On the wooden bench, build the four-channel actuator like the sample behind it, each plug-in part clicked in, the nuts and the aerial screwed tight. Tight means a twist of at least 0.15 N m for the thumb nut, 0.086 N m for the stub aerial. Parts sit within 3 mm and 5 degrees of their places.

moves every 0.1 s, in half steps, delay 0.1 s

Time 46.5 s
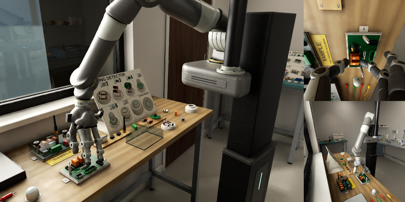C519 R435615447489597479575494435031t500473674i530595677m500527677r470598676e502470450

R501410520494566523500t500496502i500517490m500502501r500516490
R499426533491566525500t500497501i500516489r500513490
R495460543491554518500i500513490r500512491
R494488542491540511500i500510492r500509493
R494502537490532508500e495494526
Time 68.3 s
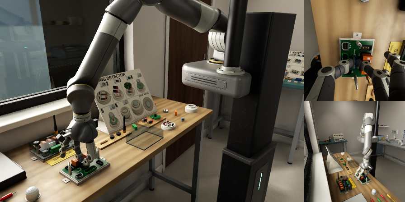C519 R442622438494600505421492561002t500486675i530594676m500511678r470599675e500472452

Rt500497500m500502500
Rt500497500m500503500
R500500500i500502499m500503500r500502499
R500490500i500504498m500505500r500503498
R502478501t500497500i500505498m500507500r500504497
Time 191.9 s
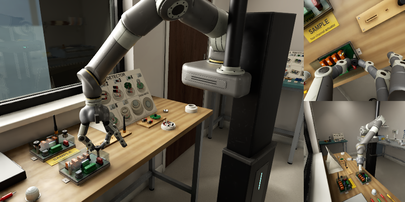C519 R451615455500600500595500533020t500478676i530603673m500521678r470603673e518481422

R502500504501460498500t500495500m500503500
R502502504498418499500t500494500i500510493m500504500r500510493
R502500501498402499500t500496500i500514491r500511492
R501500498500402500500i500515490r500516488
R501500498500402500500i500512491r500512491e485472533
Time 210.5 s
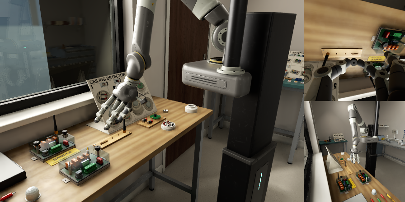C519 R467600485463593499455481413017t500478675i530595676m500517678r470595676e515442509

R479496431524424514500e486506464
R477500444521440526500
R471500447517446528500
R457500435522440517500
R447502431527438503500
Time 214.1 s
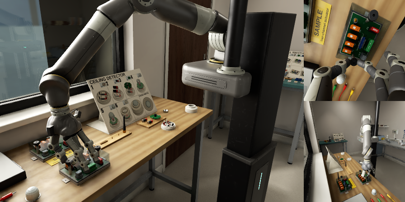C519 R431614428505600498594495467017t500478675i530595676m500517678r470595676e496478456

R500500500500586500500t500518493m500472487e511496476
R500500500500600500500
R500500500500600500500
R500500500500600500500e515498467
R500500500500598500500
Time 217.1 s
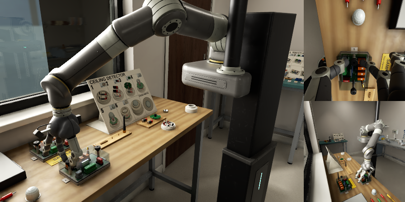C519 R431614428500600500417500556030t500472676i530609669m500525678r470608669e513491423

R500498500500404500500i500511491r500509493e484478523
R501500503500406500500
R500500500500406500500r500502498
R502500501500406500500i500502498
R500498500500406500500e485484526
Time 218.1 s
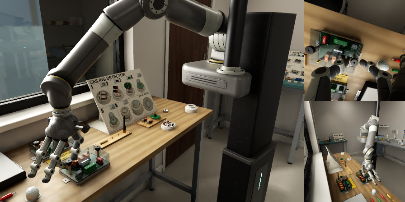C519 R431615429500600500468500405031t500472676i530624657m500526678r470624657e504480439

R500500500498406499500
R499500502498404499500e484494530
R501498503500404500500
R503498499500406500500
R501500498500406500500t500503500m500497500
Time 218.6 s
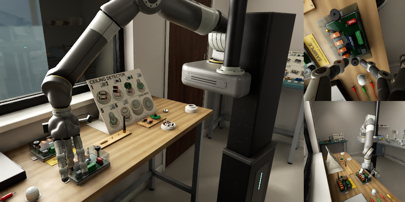C519 R431614429500600500556500417031t500472676i530624657m500526678r470624657e500477447

R499502502500406500500t500505500m500495500
R500500500500410500500m500495500
R500498500500442500500t500505500m500495500
R500500500500480500500t500505500m500495500
Rm500499499
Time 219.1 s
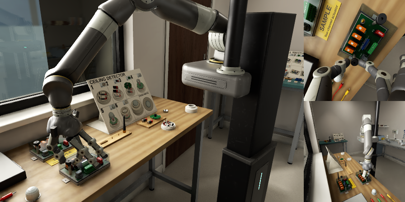C519 R431614428500600500599500483022t500476676i530624657m500522678r470624657e497476456

R502500501t500502499m500495498
Rt500508497i500496504m500484494r500496504
R502500501500506500500t500515494i500493506m500474489r500493506
R500500500500540500500t500518493i500493506m500470487r500493506
R500500500500582500500i500492506m500472487r500492506
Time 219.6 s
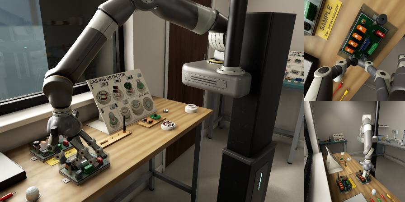C519 R431614428500600500598500482018t500478675i530622659m500519678r470622660e497476456

R500498500500602500500i500492506m500472487r500492506
R500498500500604500500i500492506r500492506e516504462
R500500500500604500500t500518492i500492505r500492505
R500498500500604500500i500492505r500492505
R500498500500604500500i500492505r500492505e517506463
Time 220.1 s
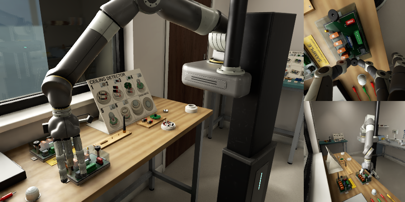C519 R431614428500600500538500407017t500479675i530609669m500519678r470608669e500477448

R500498500502604501500i500492505r500492505
R500498500502604501500i500492504r500493504
R500498500500604500500
R499498502500602500500e520516463
R500498500502604501500i500496501r500498500
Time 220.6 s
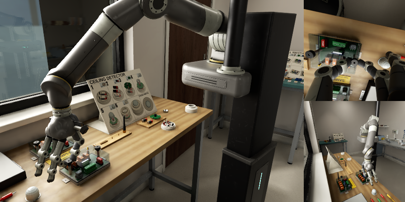C519 R431614429501600500442500418017t500479675i530598675m500519678r470599675e504480438

R500498500502604501500
R500498500500604500500i500498501r500498501
R499498502500604500500r500497501e519522467
R499498502500604500500
R500498500500604500500
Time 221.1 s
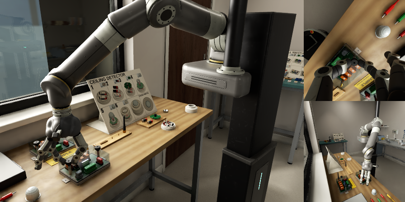C519 R431615428500600500400500495017t500479675i530595676m500519678r470596676e510486429

R499498502500604500500e520528470
R499498502500604500500
R500498500502604501500t500515495m500477491
R502498501502604501500t500506498m500491497
R502498501500598500500t500499500m500501500e517528478
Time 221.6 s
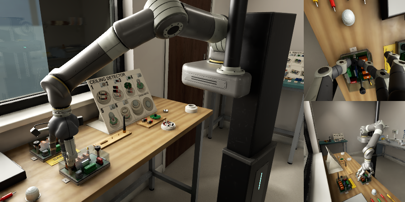C519 R431614428500600500450500587017t500479675i530595676m500519678r470594676e515493421

R500500500500564500500t500498500m500502500
R500500500500518500500t500497500m500503500
R501500503500464500500t500496500m500503500
R501500503500418500500t500495500i500514493m500504500r500513493
R502500501500398500500t500497500i500520489r500517491e484472520
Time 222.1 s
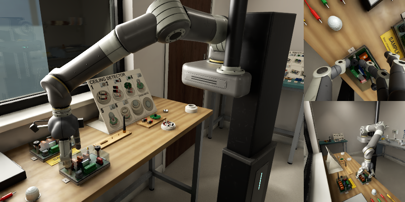C519 R431614429500600500466500594025t500475676i530595676m500523678r470594676e516496419

R503498499498394499500t500498500i500520488r500522488
R502498501500396500500i500515489r500518488
R499498502500396500500i500511491r500513490e483476525
R500500500500396500500i500508493r500505496
R500500500500396500500i500505496r500507494
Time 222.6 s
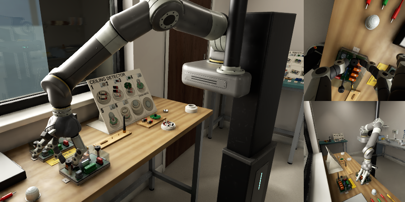C519 R431614429500600500402500522030t500472676i530621660m500526678r470618663e512488425

R500498500500396500500i500503498r500505496
R502500501501396498500r500503497e484484528
R502500501501396498500
R500500500500396500500
R500498500500396500500r500501499
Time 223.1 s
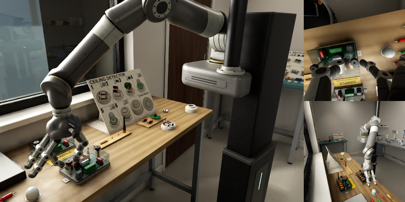C519 R431615428500600500430500429030t500472676i530624657m500526678r470624658e507482434

R502498501500398500500e484486530
R500498500498398499500
R502500501498396499500
R501500503500396500500e485492533
R500500500500396500500
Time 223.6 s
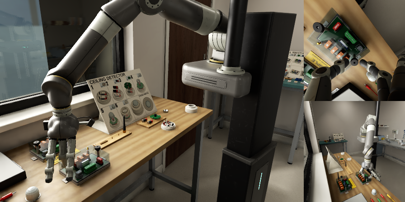C519 R431614429500600500522500402030t500472676i530624658m500526678r470624657e502478444

R501500498500396500500
R499498502500398500500t500503500m500496500e486496532
R499500502500398500500t500505500m500494500
R500500500500402500500
R500500500500436500500t500505500m500494500
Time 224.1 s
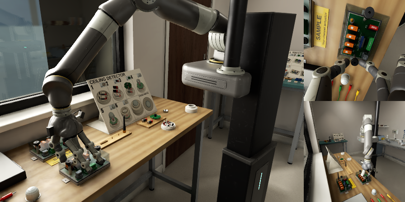C519 R431614428500600500594500465024t500475676i530624658m500522678r470624657e498477453

Rt500505500m500499499
R502500501500498500500t500505500m500499499
Rt500505498i500499500m500488496r500498501
Rt500511495i500496503m500477491r500493506
Rt500518492i500493506m500468486r500493506
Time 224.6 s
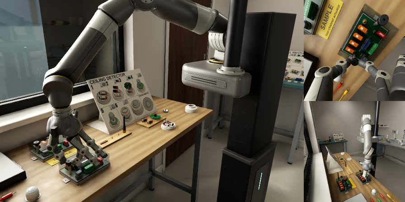C519 R431614428500600500599500484019t500479676i530622659m500521678r470623658e496477456

Ri500493506r500492506
R502498501i500494504r500492506
Ri500494504m500471487r500492506
Ri500495503r500492505
Ri500493504r500492505
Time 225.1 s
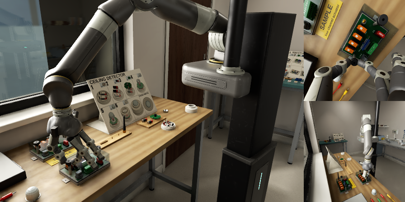C519 R431614428500600500599500483017t500479676i530610668m500519678r470612667e497476456

Ri500493504r500492505
R502498501500520500500i500493504r500492505
R502498501500562500500i500493504r500492504e508500477
R502498501500592500500
R502498501500604500500i500496502r500496502
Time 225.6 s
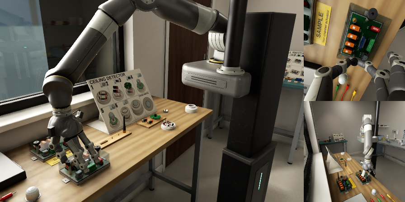C519 R431614428500600500589500454017t500479676i530601674m500519678r470599674e497476454

R502498501500606500500r500496502e517504461
R501498503500604500500
R502498501502604501500t500518492i500498500
R502498501502606501500
R502498501500604500500i500498501e519512460
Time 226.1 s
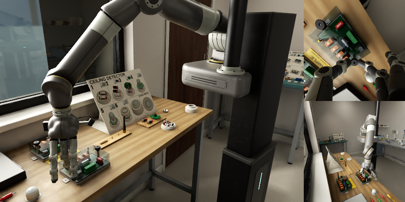C519 R431614428500600500519500402017t500479675i530597675m500519678r470595676e501478445

R502498501500604500500
R502498501500604500500
R502498501500604500500
R502498501500604500500e521518461
R502498501502604501500
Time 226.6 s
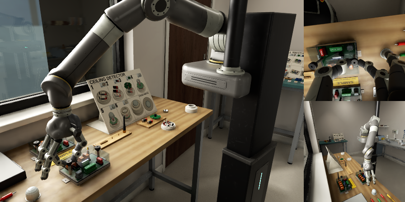C519 R431614429500600499421500439017t500479675i530596676m500519678r470595677e506481435

R502498501503604499500
R502498501500604500500
R502498501500604500500e517524471
R502498501500604500500
R502498501500604500500e517530471
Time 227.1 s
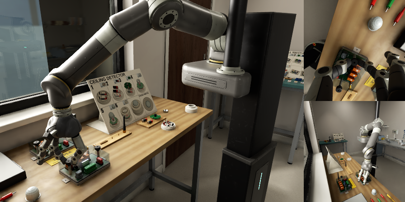C519 R431615428500600500406500534017t500479675i530595676m500519678r470595677e511488426

R501498503500604500500
R502498501500604500500t500510496m500484494
R502498501500604500500t500501500m500498500e518532476
R502498501500584500500t500499500m500501500
R502498501500542500500t500498500m500503500
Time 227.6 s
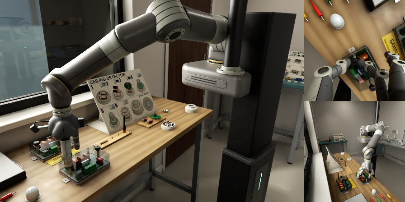C519 R431614428500600500476500597019t500477676i530595676m500520679r470595677e516496419

R501500503500490500500t500497499m500503499
R499500502500438500500t500495500i500507497m500505500r500507497
R500498500500406500500t500495500i500517491r500517491
R500498500500396500500i500521487m500503500r500519489e486470522
R500500500500394500500t500499500i500517488r500516490
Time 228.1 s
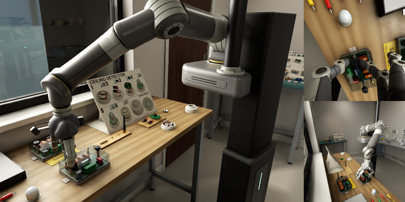C519 R431614429500600500440500580029t500472676i530607671m500525678r470605672e515493421

R501500498500394500500i500510492r500513490
R502498501500396500500i500508493r500511491e483474525
R502498501500398500500i500508493r500505495
R500500500500396500500i500508493r500508493
R500500500500396500500r500505496e481478533
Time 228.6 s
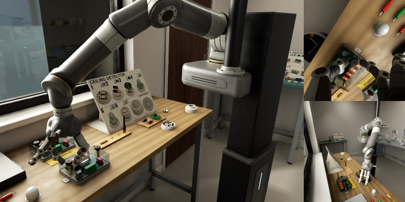C519 R431614429500600500400500502031t500472676i530616664m500526678r470619662e511486428

R500498500501396498500i500507494
R502498501501396498500i500503497r500502498e484486528
R500498500498396499500i500505496
R502500501498396499500i500505496
R501500503500398500500i500505496
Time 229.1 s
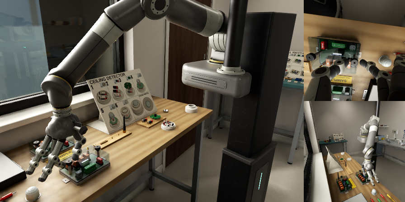C519 R431614428500600500454500411031t500472676i530620661m500526678r470624658e505480437

R499500502500396500500e484492530
R500500500500396500500i500501499
R500498500500396500500
R502498501500398500500
R500500500500398500500i500502498
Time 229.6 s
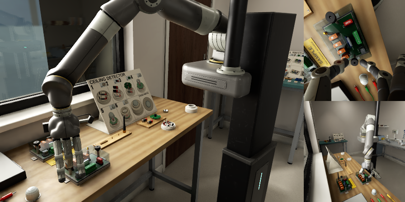C519 R431614429500600500550500413031t500472676i530623658m500526678r470624657e501477447

R500500500500396500500t500504500m500495500e486498532
R500500500498396499500
R502500501498416499500t500504500i500502498m500495500
R499500502500460500500t500504500m500495500
R501500498500490500500t500504500m500495500
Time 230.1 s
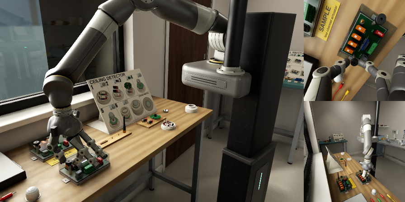C519 R431614429500600500599500483023t500475676i530622659m500522678r470624657e497476456

R501500498500500500500t500504501m500499500
Rt500502499m500495498
R500500500500522500500t500509497i500499500m500484494r500495504
R503500499500562500500t500515493i500496503m500473488r500493506e511500473
R501500498500594500500t500518492i500493506m500470486r500493506
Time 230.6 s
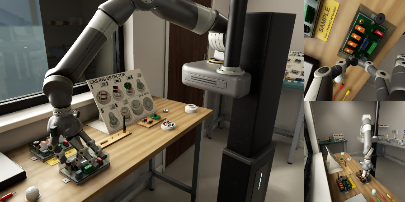C519 R431614429500600500596500471018t500478676i530620661m500520678r470622659e497476456

R500498500500604500500t500519492i500494505r500492506
R500498500500604500500i500495504r500492506
R500498500502604501500t500518493i500495503r500492506e518504459
R499498502502604501500r500492505
R499498502500604500500i500498501r500492505e518510462
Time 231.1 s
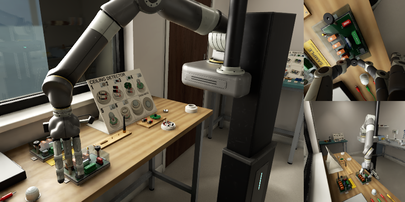C519 R431614428500600500529500404017t500479675i530609669m500519678r470611668e501477447

R499498502500604500500i500495503r500493504
R499498502502604501500i500493504m500471487r500492504
R501498503502604501500
R501498503500604500500i500496502r500494503e517518463
R501498503500604500500i500496502r500494503
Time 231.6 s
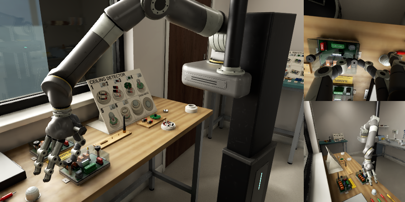C519 R431614428500600500435500424017t500479675i530602673m500519678r470600674e506480437

R501498503500604500500
R501498503500604500500i500496502r500497501
R502500504500604500500e521524466
R502498504500604500500
R502498504501604498500
